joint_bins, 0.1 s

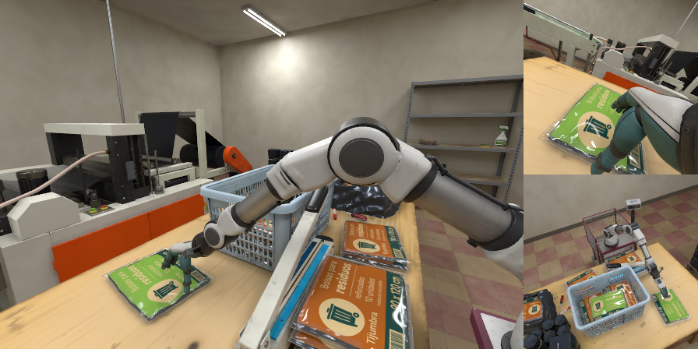R joints -15 53 -10 79 14 -2 12, 1089 41 67, 23 17 -96, 96 -17 20, 96, tips 15 -12 123, 21 106 124, 4 106 126, -12 107 122. Camera 563 427 514, 50 -84 -23, -86 -51 -1

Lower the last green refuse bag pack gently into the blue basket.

131 132 132 125 127 128 127 255 128 128 128 128 128 128 128 128 128 128 128 128
